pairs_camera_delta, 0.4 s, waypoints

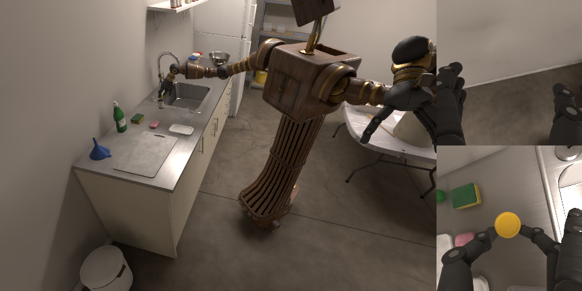R -429 -381 1619, -53 67 51, 34 -39 86, 28, tips 0 -25 144, 23 87 141, 0 21 146, -23 87 141. L 441 -10 509, -21 97 -13, -88 -13 45, 126, tips 0 76 145, 23 -74 147, 0 -74 147, -23 -74 147. Camera 1844, 7 -76 -65

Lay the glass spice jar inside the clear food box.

R: position x=+24 y=-5 z=-9 rotation rx=-9.6 ry=+12.5 rz=+6.3 grip=-15 thumb thumb_x=+0 thumb_y=+21 thumb_z=-8 index index_x=+0 index_y=+1 index_z=-1 middle middle_x=+0 middle_y=-30 middle_z=-14 ring ring_x=+0 ring_y=+1 ring_z=-1 | L: position x=+1 y=+1 z=-1
